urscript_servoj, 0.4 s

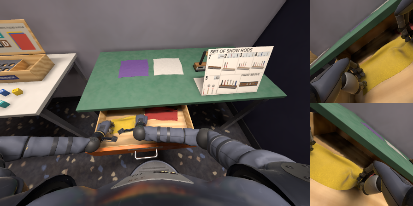R joints 33 7 -85 91 -11 -80 87, 436 87 701, 15 5 -99, 99 2 15, 0, tips 15 41 123, 22 54 126, 4 52 125, -13 47 121, -27 50 110. L joints 55 61 -119 111 -27 -55 124, 418 280 685, 24 -4 -97, -97 -4 -24, 13, tips 15 -33 124, 21 -60 125, 4 -61 125, -12 -61 122, -27 -63 109. Torso joints 679. Base. Head -3 54. Camera 122 -4 1381, 58 -3 -81, -5 -100 0
servoj([0.5793, 0.1214, -1.4752, 1.5895, -0.1992, -1.3978, 1.5182]) # right
rq_move(255) # right
set_thumb([0.015, 0.041, 0.123]) # right
set_index([0.022, 0.054, 0.126]) # right
set_middle([0.004, 0.052, 0.125]) # right
set_ring([-0.013, 0.047, 0.121]) # right
set_little([-0.027, 0.050, 0.110]) # right
servoj([0.9537, 1.0700, -2.0832, 1.9459, -0.4732, -0.9637, 2.1591]) # left
rq_move(222) # left
set_thumb([0.015, -0.033, 0.124]) # left
set_index([0.021, -0.060, 0.125]) # left
set_middle([0.004, -0.061, 0.125]) # left
set_ring([-0.012, -0.061, 0.122]) # left
set_little([-0.027, -0.063, 0.109]) # left
set_torso([0.679])
set_base([0.000, 0.000, 0.0000])
set_head([-0.0529, 0.9475])

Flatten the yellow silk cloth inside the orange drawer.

servoj([0.5647, 0.1063, -1.4843, 1.5619, -0.2175, -1.3864, 1.5314]) # right
set_thumb([0.017, 0.059, 0.116]) # right
set_index([0.020, 0.042, 0.121]) # right
set_middle([0.004, 0.048, 0.122]) # right
servoj([0.9656, 1.0574, -2.0823, 1.9108, -0.4766, -0.9483, 2.1681]) # left
rq_move(219) # left
set_thumb([0.015, -0.032, 0.125]) # left
set_middle([0.004, -0.060, 0.125]) # left
set_base([0.000, 0.000, 0.0003])
